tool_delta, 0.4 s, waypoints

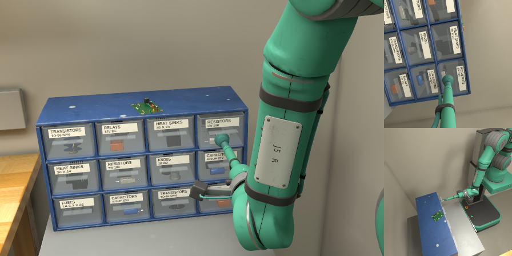R 55 384 862, -15 0 99, 0 -100 0, 0. Camera 581, -1 38 92, 100 2 0

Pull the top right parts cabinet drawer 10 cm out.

R500500441500500500500
